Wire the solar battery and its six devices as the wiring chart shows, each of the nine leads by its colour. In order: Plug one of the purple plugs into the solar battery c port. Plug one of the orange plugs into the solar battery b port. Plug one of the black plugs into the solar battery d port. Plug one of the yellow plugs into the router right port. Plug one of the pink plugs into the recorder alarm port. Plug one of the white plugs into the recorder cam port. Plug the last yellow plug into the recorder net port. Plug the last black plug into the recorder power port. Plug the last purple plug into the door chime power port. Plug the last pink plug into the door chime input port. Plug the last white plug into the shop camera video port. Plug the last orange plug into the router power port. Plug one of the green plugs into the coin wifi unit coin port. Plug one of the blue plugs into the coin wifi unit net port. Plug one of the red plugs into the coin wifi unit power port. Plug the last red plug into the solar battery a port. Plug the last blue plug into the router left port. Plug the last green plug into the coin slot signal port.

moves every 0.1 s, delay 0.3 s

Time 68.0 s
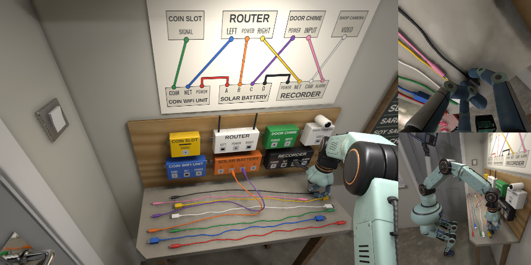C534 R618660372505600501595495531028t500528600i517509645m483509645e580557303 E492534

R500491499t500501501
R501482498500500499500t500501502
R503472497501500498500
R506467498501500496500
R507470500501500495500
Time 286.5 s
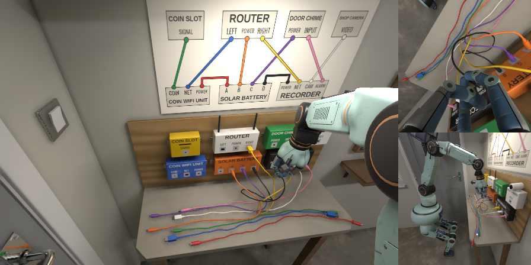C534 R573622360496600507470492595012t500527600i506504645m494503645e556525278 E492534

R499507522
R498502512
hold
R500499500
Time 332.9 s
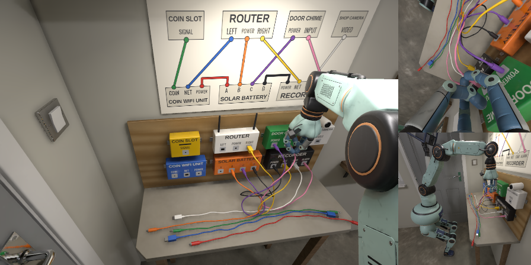C534 R584603373500600502487498599012t500527600i506504645m493503645e562533289 E492534

R502506504
R502504504
R502503504
R502502503
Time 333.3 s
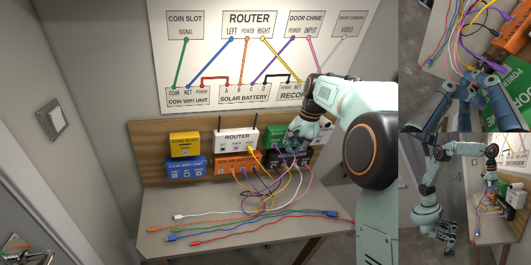C534 R585606375501600502487498599012t500528600i506504645m493503645e562535290 E492534

hold
R500500500
hold
hold
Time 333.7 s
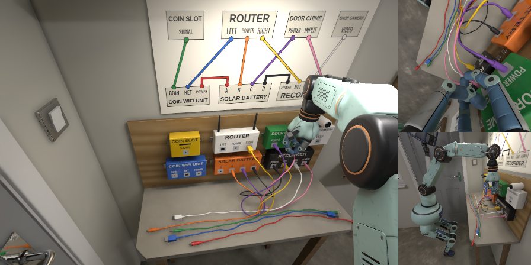C534 R586607376501600502487498599012t500527600i506504645m493503645e563536291 E492534

R500502501
R501503503
R501502504
R500500504501500500500
R500498502505500500500
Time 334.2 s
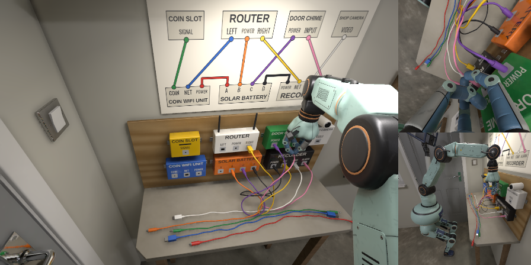C534 R586607376501600502487498599012t500528600i506504645m493503645e563536292 E492534

R500496501509500501500
R501494500511500501500
R501495501513499501500
R501495501514499502500
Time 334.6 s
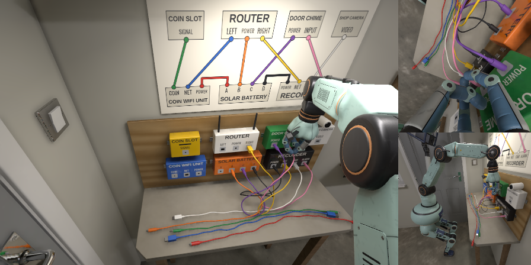C534 R586607377501600506487494599012t500528600i506503644m494503645e563536291 E492534

R501495501514500502500t500500498i490497494m510497494
R500496502509500501500t500500499i485496491m515496491
R500498503504500500500i483498490m517498490
Rt500500501i481501490m519501490
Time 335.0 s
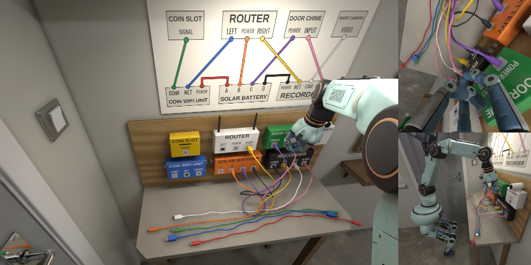C534 R586606378498597524486476596011t500527600i507502644m493502644e562529283 E492534

Ri480502489m520502489
Rt500500501
R500499501
hold
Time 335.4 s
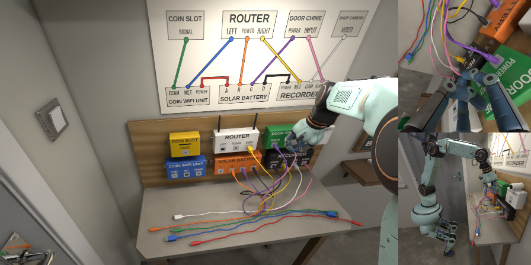C534 R586605378497596529486470595012t500528600i507499643m493499644e561526280 E492534

R500499503
R499499506
R499499508
R499500508
R499499508
R499499509
